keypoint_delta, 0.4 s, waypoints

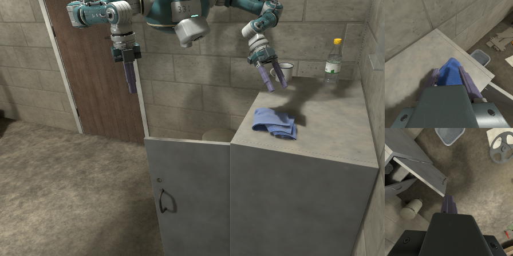R -212 317 842, 0 100 0, -93 0 -37, 0. L 278 376 934, 32 74 -59, -88 0 -47, 50. Camera 1435, -3 49 87, 100 7 0

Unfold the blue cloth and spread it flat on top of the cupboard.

R500572500 L500571500
